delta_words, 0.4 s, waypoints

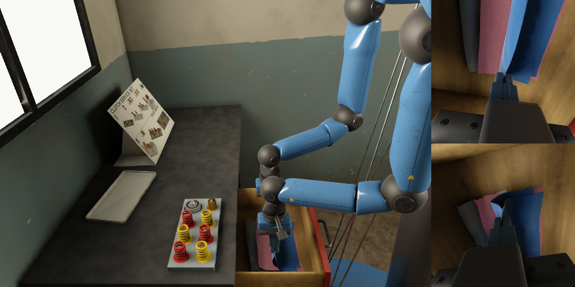R 122 801 951, 0 100 0, 100 0 -8, 2. L 109 801 769, 0 100 0, 100 0 -8, 2. Base. Camera 1545, -5 48 88, 100 9 0

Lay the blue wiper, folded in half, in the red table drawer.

R left 18 down 22 away 2 tipaway 0 close 2 L left 19 down 22 away 2 tipaway 0 close 2 B500500500
